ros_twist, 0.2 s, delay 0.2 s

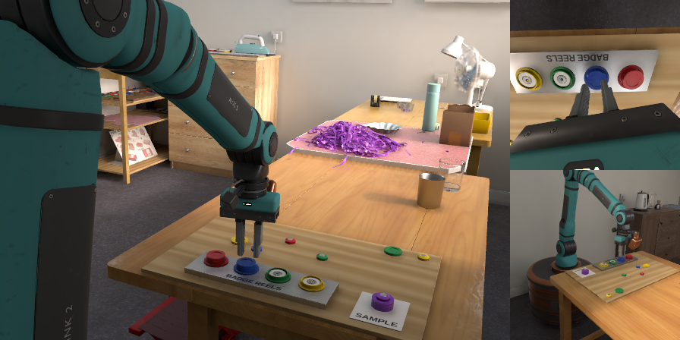R 657 -85 64, 0 0 -100, 0 100 0, 22. Camera -244 -292 508, 94 21 -29, 22 -97 3

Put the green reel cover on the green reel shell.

twist: {linear: {x: 0.117, y: -0.184, z: 0.000}, angular: {x: 0.00, y: 0.00, z: 0.00}}
gripper: {position: 0.045}
